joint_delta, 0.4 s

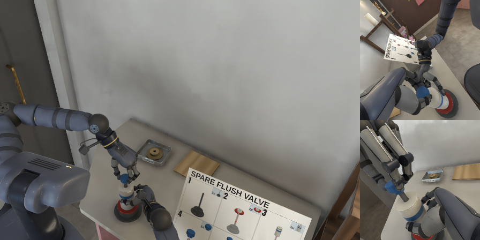R joints 25 24 -44 125 -140 55 -111, 413 84 95, -19 83 -52, 97 23 1, 32, tips 26 14 124, 15 77 125, 6 45 63, -10 43 56, -22 41 51. L joints 117 52 -104 119 121 -53 -23, 409 92 203, 0 0 -100, -11 99 0, 23, tips 25 -28 124, 23 -67 125, 5 -65 124, -10 -40 59, -21 -40 54. Torso joints 666. Base. Camera -128 -455 1078, 67 41 -63, 55 -84 4

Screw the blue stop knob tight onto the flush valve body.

R499500496492500503497485t493536490i504467490m500500500r500500500l500500500 L431451558404616372213486t483484494i499512497m501506498r500498497l500498498 B500500500
